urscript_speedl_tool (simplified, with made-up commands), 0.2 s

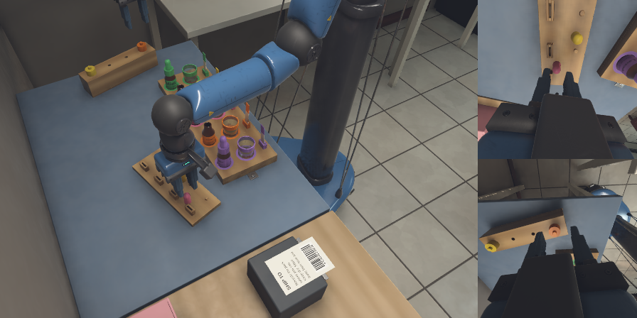R -313 647 1078, 0 100 0, 79 0 61, 46. L -122 719 511, 0 100 0, 80 0 60, 26. Base. Camera 792, 0 77 63, 100 0 0

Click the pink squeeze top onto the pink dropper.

right: speedl(in_tool([0.000, 0.000, 0.000, 0.00, 0.00, 0.00]), a=5)
right: rq_move(131)
left: speedl(in_tool([-0.004, -0.003, 0.048, 0.00, 0.00, 0.00]), a=5)
left: rq_move(185)
set_base([0.000, 0.000, 0.00])
